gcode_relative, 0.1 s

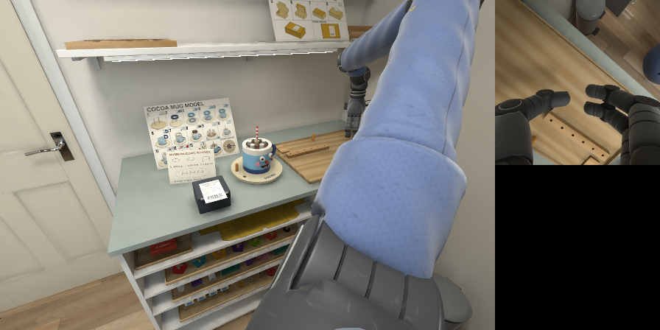R 135 -1137 146, -14 0 -99, 2 100 -1, 21, tips 0 -23 159, 15 21 160, -15 21 160. Base. Head -60 32. Camera 96 -88 561, 43 -73 -53, -86 -51 0

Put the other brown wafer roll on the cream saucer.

G91 G1 X-3.1 Y-15.3 Z-6.2 A0.1 B-0.1 C-0.6 S21.4
